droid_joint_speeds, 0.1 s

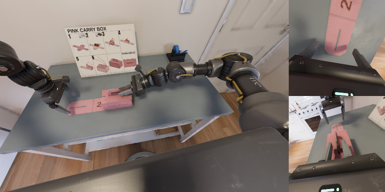R joints 79 35 -98 114 -12 4 -106, 476 32 98, 5 94 -33, 100 -5 -1, 30. L joints 115 47 -125 111 -61 15 60, 491 311 55, -1 -17 -99, -100 5 0, 108. Torso joints 681. Camera 122 -16 508, 58 -12 -80, -21 -98 0

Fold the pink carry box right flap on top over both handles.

[-0.28, 0.04, 0.04, -0.10, 0.31, 0.21, -0.23, 0.73, -0.10, -0.16, -0.05, 0.01, -0.09, -0.22, 0.14, 0.01, 0.001]
